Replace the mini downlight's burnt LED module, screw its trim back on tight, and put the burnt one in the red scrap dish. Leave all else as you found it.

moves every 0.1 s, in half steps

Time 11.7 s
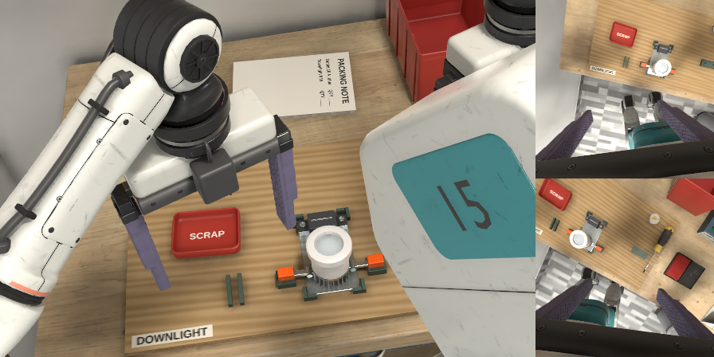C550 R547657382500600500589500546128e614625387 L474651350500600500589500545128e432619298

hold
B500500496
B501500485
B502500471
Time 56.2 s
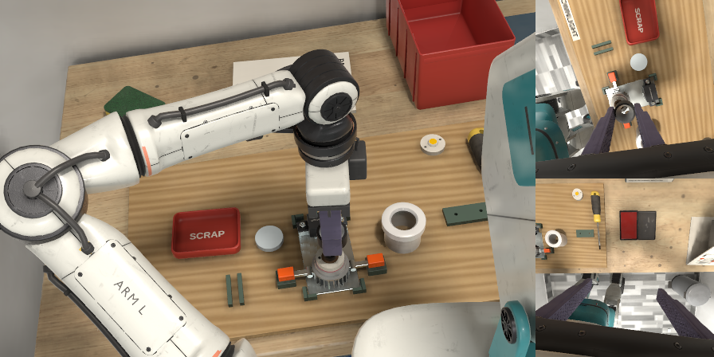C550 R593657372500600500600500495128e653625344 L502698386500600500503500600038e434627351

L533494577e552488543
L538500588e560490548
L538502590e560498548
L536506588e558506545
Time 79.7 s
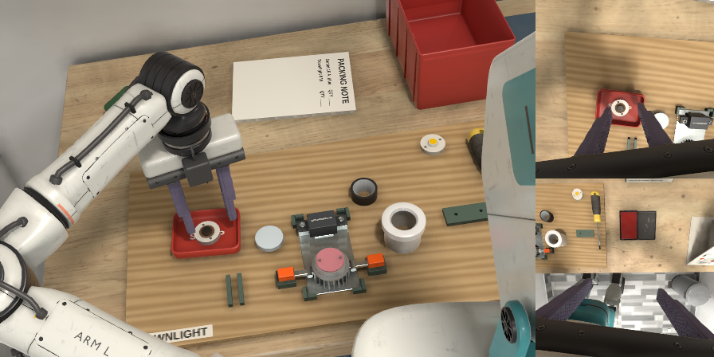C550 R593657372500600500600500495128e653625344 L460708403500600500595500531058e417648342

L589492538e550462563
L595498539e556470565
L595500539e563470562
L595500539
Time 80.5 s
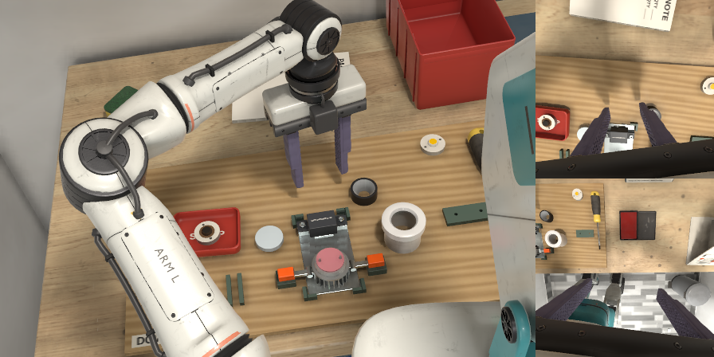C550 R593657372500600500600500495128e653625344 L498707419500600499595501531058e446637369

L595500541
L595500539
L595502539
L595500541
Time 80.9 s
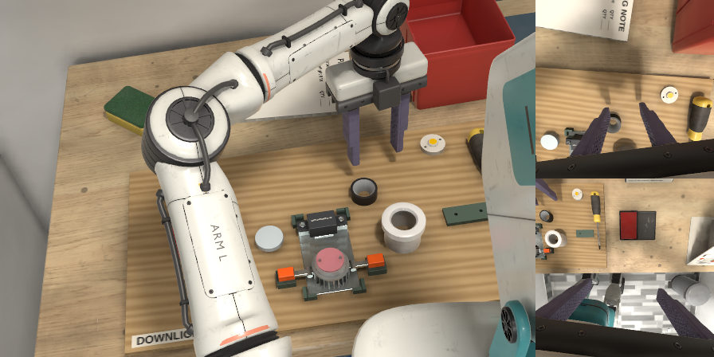C550 R593657372500600500600500495128e653625344 L522707429500600499595501531058e467638378

L593500539e603512519
L587500536
L566506528
L542512520
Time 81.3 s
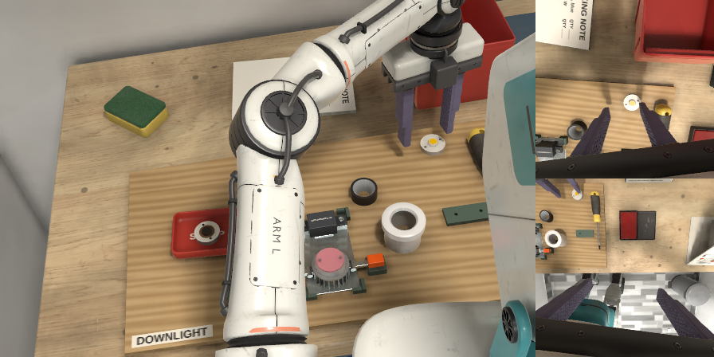C550 R593657372500600500600500495128e653625344 L539708435500600499595501531058e489642382

L519508512
L506502505
hold
L500500500502500500500
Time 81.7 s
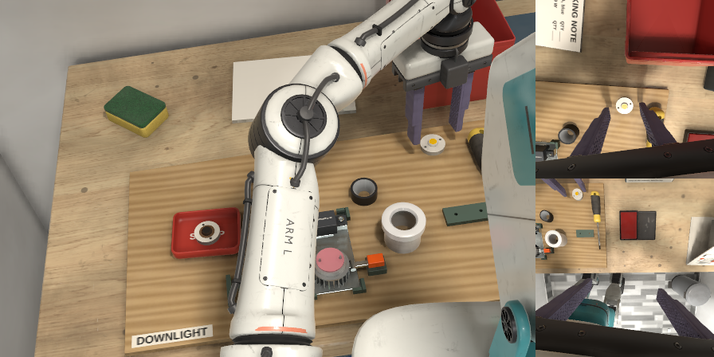C550 R593657372500600500600500495128e653625344 L543709437500600499595500531058e492644382

hold
hold
L498520502
L500538502
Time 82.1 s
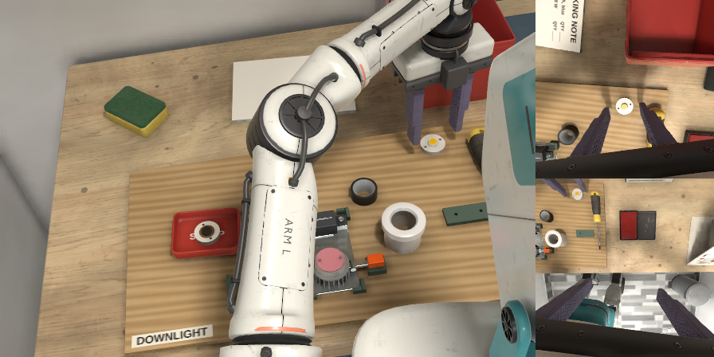C550 R593657372500600500600500495128e653625344 L543710437500600500595500531058e492644382

L500538500
L500526500
hold
L500504500
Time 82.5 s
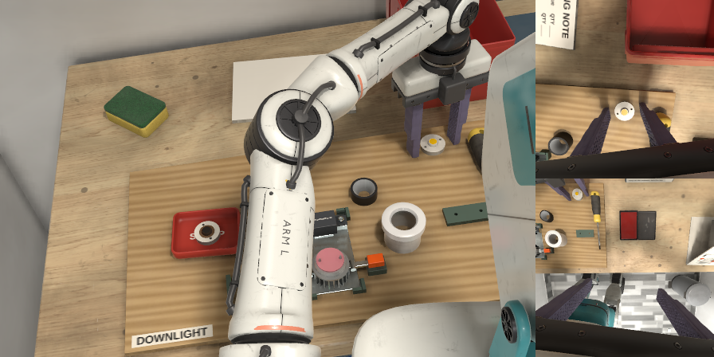C550 R593657372500600500600500495128e653625344 L543717437500600500595500531058e491647383

hold
L500500500500500500460
L500500500500500500460
L500500500500500500460
hold
L500500500500500500460
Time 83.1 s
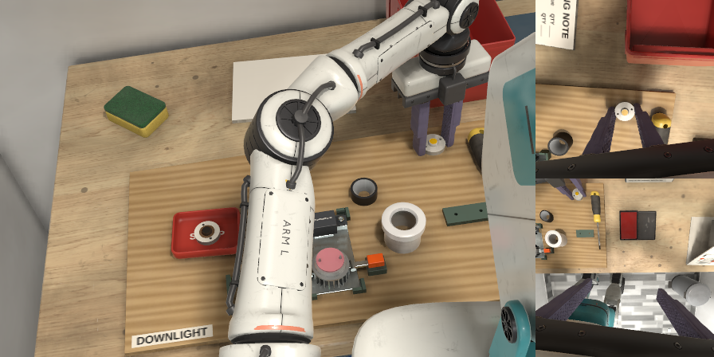C550 R593657372500600500600500495128e653625344 L543717437500600500595500531036e491647383

L500500500500500500490
L500500500500500500490
L500500500500500500490
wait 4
L500474500
L498448500
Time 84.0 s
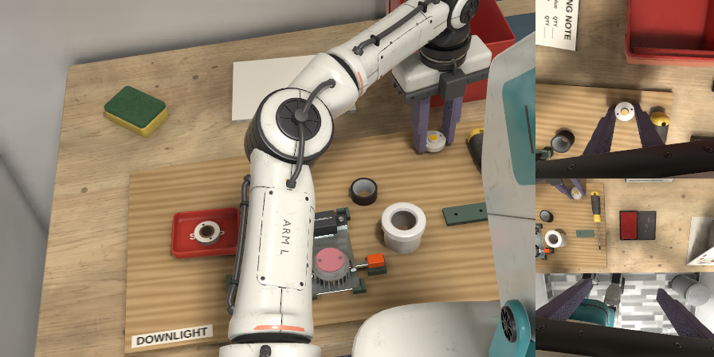C550 R593657372500600500600500495128e653625344 L543713438500600500595500531036e491646383

L496434496e507466489
L491436489500502500500
L473454465500508500500
L453478440498512500500
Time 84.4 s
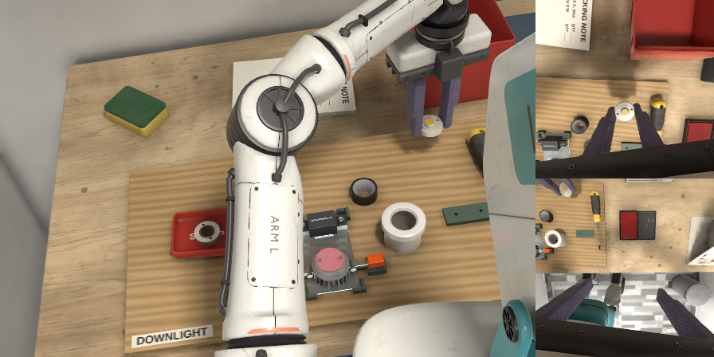C550 R593657372500600500600500495128e653625344 L539702432500600501596500527036e487639381

L441490424498514500500
L437496418498516500500e398470473
L435500416498516500500e405476467
L435502416496516500500e411486464
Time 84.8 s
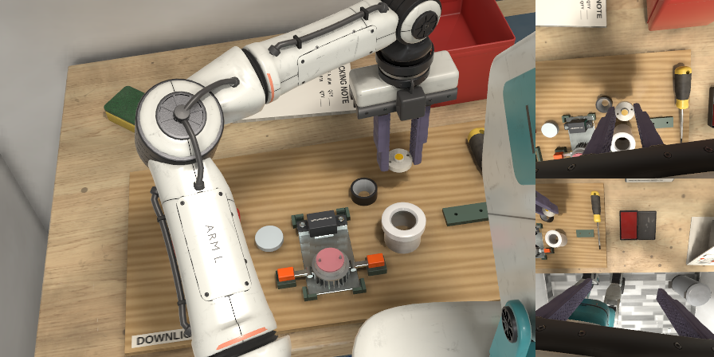C550 R593657372500600500600500495128e653625344 L527701417500600501599499517036e464632374

L437502416496516502500
L437500418498518502500
L437500418498518500500
L437502416498516500500
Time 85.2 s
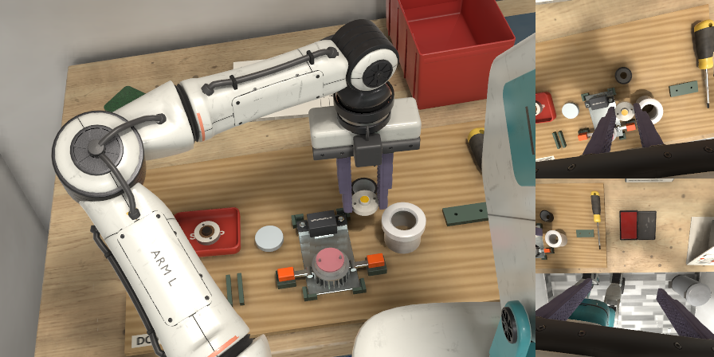C550 R593657372500600500600500495128e653625344 L511701397501600501600499503036e445632365

L437502418498516502500e428508449
L443502424498514502500e438510450
L459512446496510502500e455516466
L475522468496506502500e473516484
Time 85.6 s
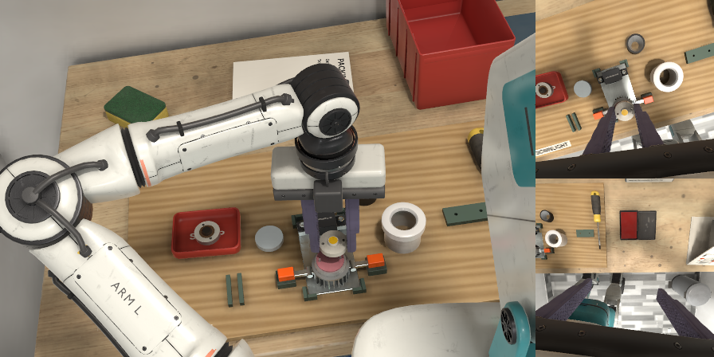C550 R593657372500600500600500495128e653625344 L501702383500600500600500494036e432635355

L489518485498504502500
L496508496500502500500
hold
hold
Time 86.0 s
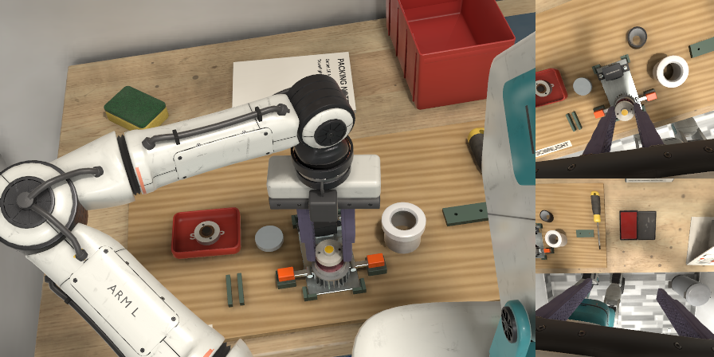C550 R593657372500600500600500495128e653625344 L500704382500600500600500492036e430636354

L500504500
L500510500
L500512500
L500510500
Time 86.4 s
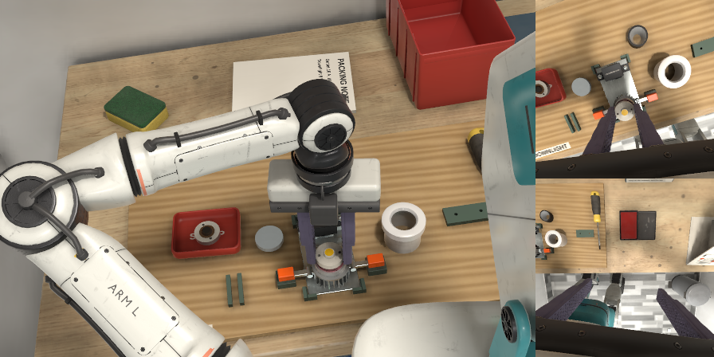C550 R593657372500600500600500495128e653625344 L500706382500600500600500492036e430637355

L500508500
L500508500
hold
L500502500500502500500
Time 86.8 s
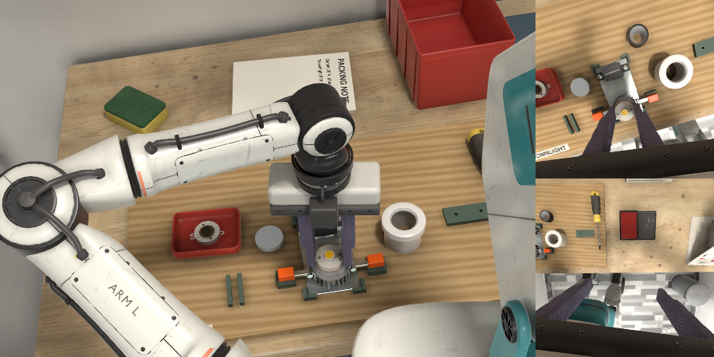C550 R593657372500600500600500495128e653625344 L500707382500600500600500492036e430637355

hold
hold
L500502500500500500522
hold
hold
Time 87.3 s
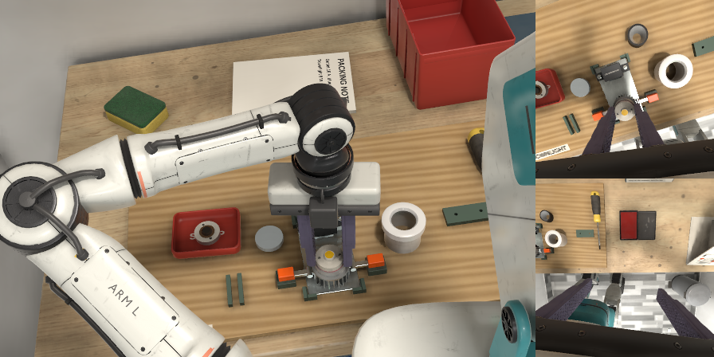C550 R593657372500600500600500495128e653625344 L500707382500600500600500492047e430637355

hold
hold
hold
L502478502
L505460511
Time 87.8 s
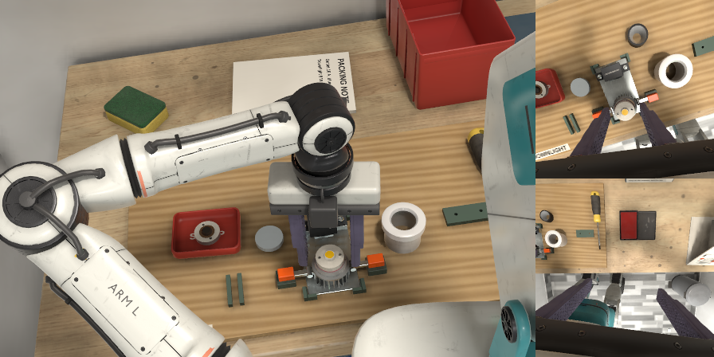C550 R593657372500600500600500495128e653625344 L500706382500600500600500492058e430637355

L517464536500500500505
L526480563
L533494579e551486539
L535500583
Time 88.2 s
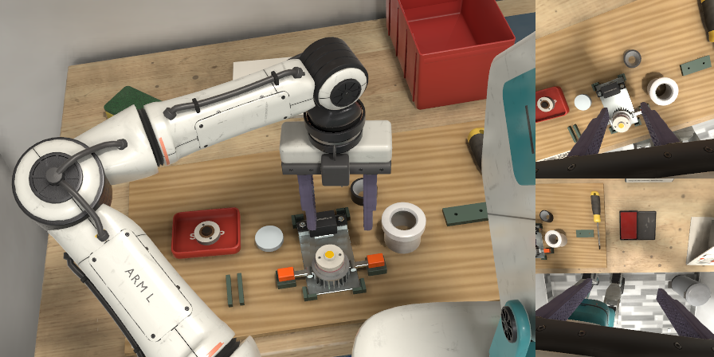C550 R593657372500600500600500495128e653625344 L505701394500600499600500492063e438634361

L534500585502500500497
L535502583
L529516573
L523530556
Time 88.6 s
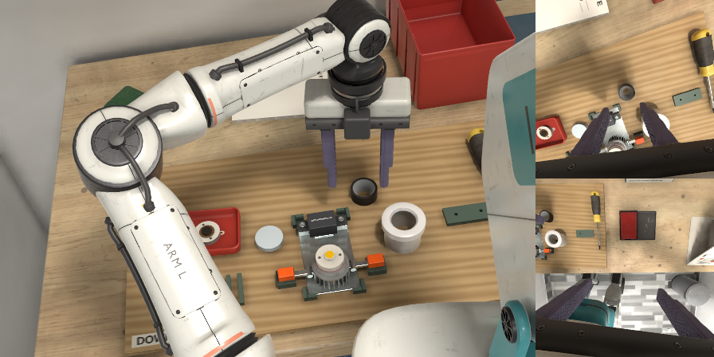C550 R593657372500600500600500495128e653625344 L512702411500600499600500492060e450635370

L513538533e520512518
L505538512e505510509
L500524502e498506502
hold
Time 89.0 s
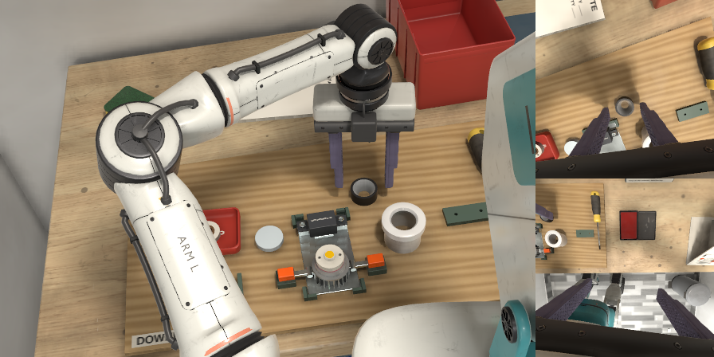C550 R593657372500600500600500495128e653625344 L514709415500600500600500492060e453637373

L500500500
hold
L500502500
L500516500
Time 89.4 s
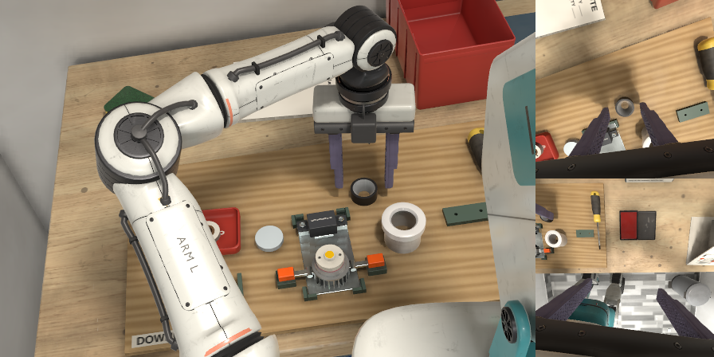C550 R593657372500600500600500495128e653625344 L514709415500600500600500492060e452637373

L500528500
L500530502
L500526500
L500516500
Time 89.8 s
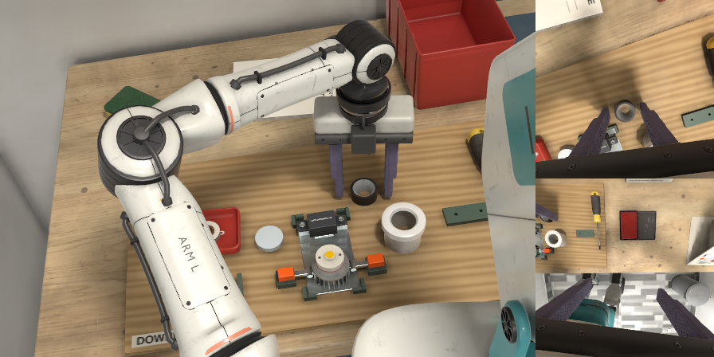C550 R593657372500600500600500495128e653625344 L514715416500600500600500492060e452640374

hold
hold
L502500498500500500460
L502500498500500500460
L500500500500500500460
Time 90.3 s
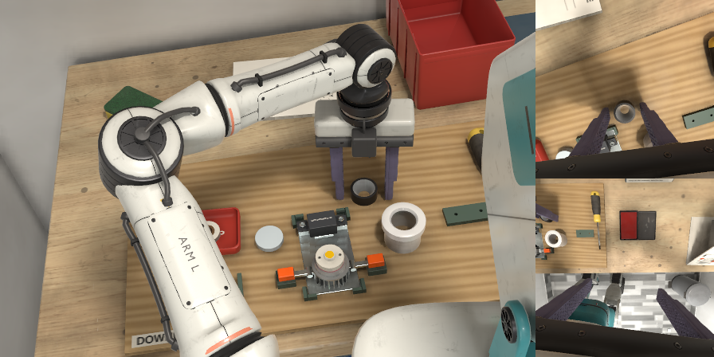C550 R593657372500600500600500495128e653625344 L514716415500600500600500492060e452640374

hold
L500500500500500500460
L500500500500500500490
L500500500500500500490
L500500500500500500490
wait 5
L500472500
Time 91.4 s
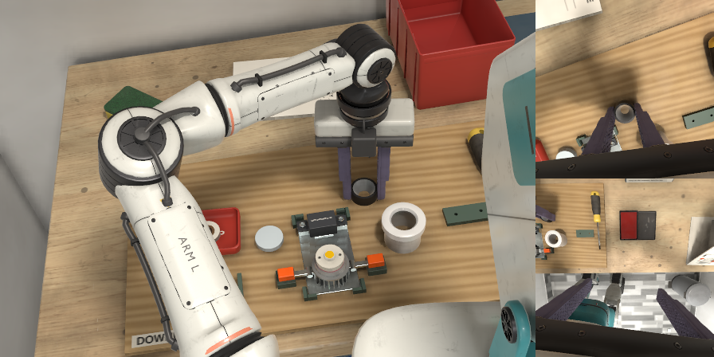C550 R593657372500600500600500495128e653625344 L514716415500600500600500492038e452640374

L500446500
L498430498e505470488
L495432489e501468484
L485448463e478474474
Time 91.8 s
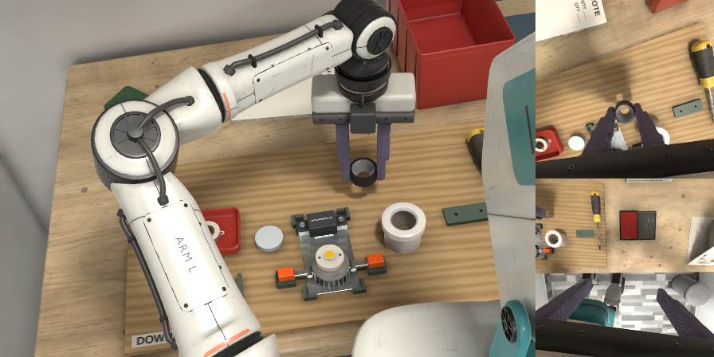C550 R593657372500600500600500495128e653625344 L514702415500600500600500492038e452635371

L472472433e453484464
L462488412e438492456
L459496404e436500452
L459500402e438504450
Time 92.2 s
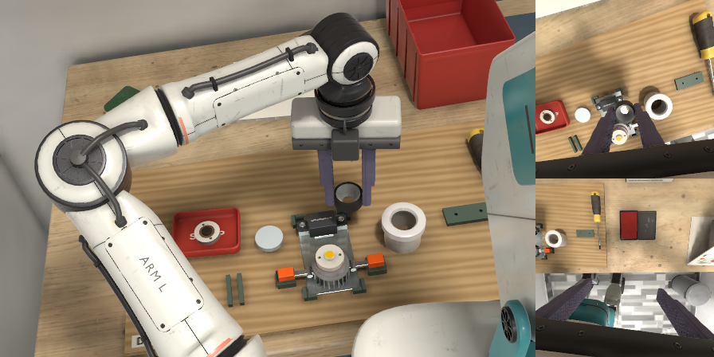C550 R593657372500600500600500495128e653625344 L507698397500600501600500492038e440633362

L460504408e444508453
L472512433e461510468
L484522460e477512484
L494518481
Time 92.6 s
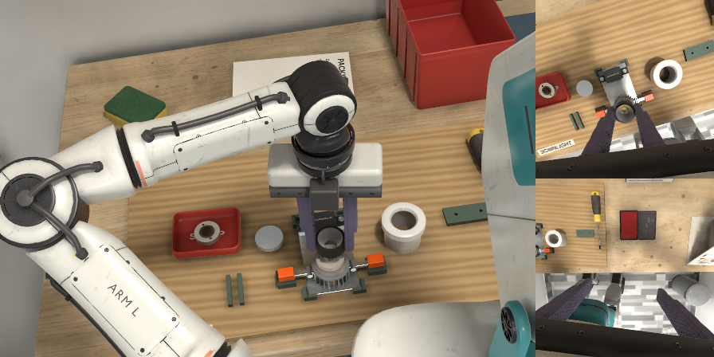C550 R593657372500600500600500495128e653625344 L500701382500600501600500492038e431635354

hold
hold
hold
L500506502
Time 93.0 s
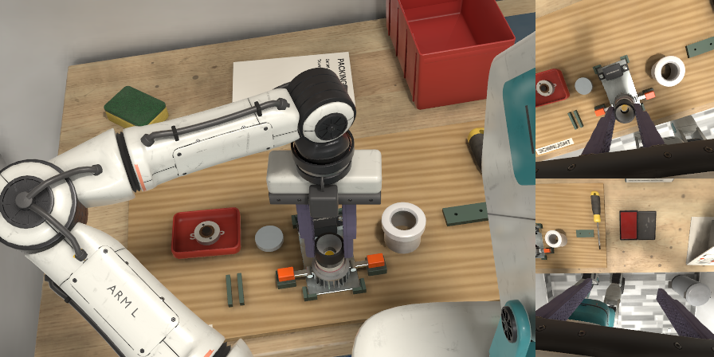C550 R593657372500600500600500495128e653625344 L500702381500600500600500492038e430635354

L498512502
L498514500
L500512500
L500508500
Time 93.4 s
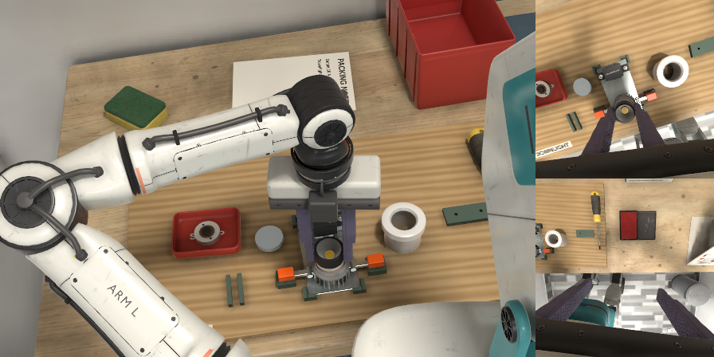C550 R593657372500600500600500495128e653625344 L500704382500600500600500492038e430636354

hold
L500502500
hold
L500502500500500500522
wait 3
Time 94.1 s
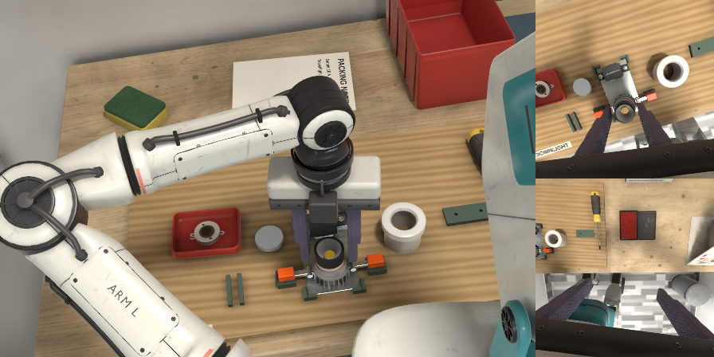C550 R593657372500600500600500495128e653625344 L500705382500600500600500492060e430636354

hold
hold
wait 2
L500474502500502500500
L496452504500506500500
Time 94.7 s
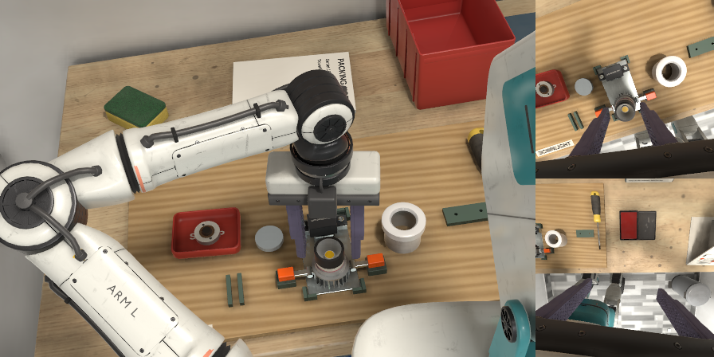C550 R593657372500600500600500495128e653625344 L500701382500600500600500490060e430636354

L481458512500524500500
L466474525498542500500
L459488532498552500500e483516490
L455498532500556500500e483518490
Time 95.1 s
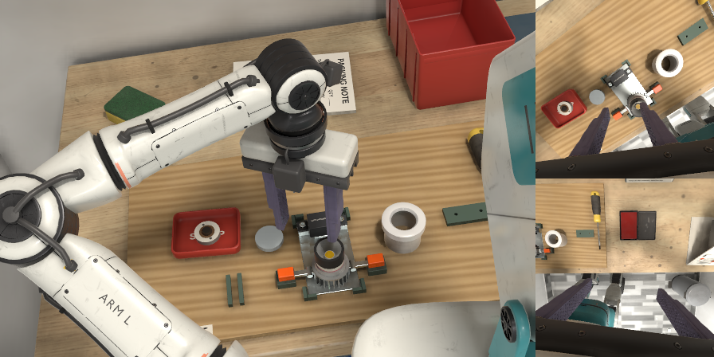C550 R593657372500600500600500495128e653625344 L492696387500600499591499459060e427637352

L455502532502558500500e483522490
L455502532502558500500
L455502532500558502500
L457506532500556502500
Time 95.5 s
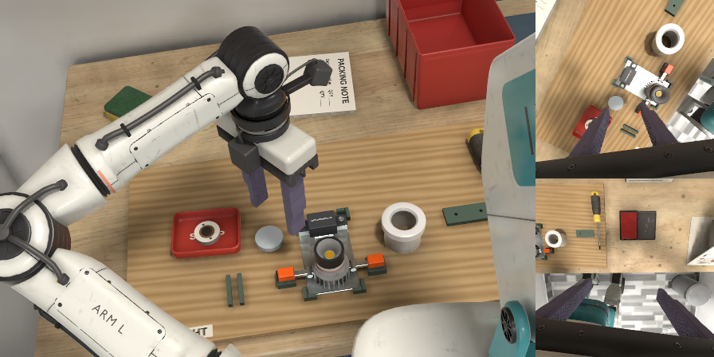C550 R593657372500600500600500495128e653625344 L482696394500600499565499424060e424643350

L468530523502542500500
L479552514502526500500
L491558505
L498550502e496510500
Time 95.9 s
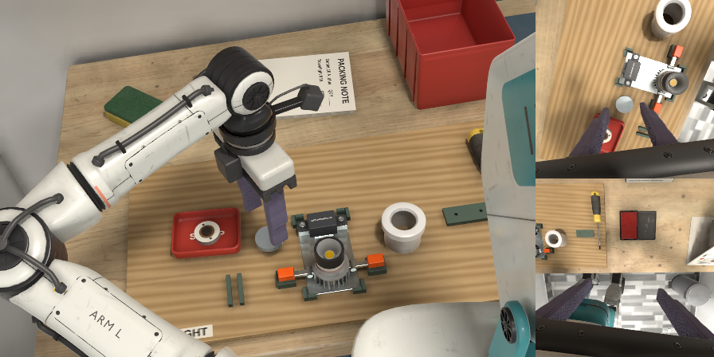C550 R593657372500600500600500495128e653625344 L479707397500600500552500414060e421648350

L500528500
L500508500500500500500
hold
hold
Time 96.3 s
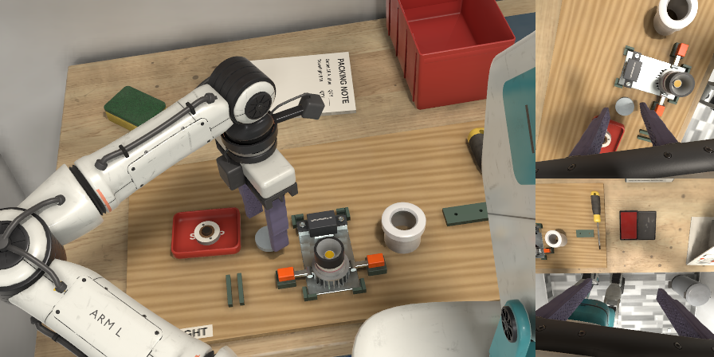C550 R593657372500600500600500495128e653625344 L478709397500600500552500414060e421649350

L502514500
L502530500
L500532500
L500522500
